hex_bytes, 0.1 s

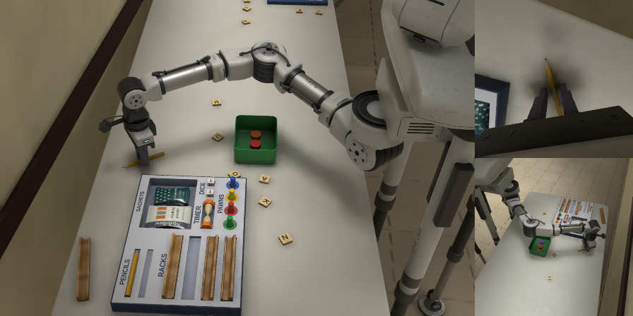R -258 1041 1099, 0 100 0, -48 0 88, 25. Base. Camera 1056, 0 69 73, 100 -1 0

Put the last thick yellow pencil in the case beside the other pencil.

800800806800800800FF9800800800
